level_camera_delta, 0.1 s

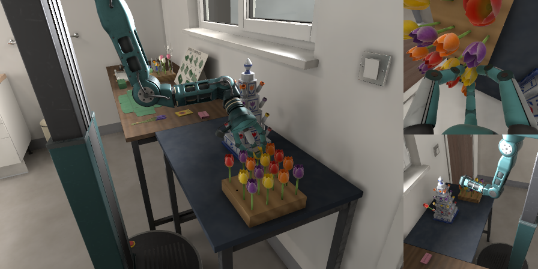R 153 471 761, 41 88 -23, 4 24 97, 28, tips 0 -22 153, 19 11 153, -19 11 154. Base. Camera 608, -3 46 89, 100 7 0

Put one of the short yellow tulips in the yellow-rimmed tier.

R500500500500500500485t500501499i497498498m504498498 B500500500
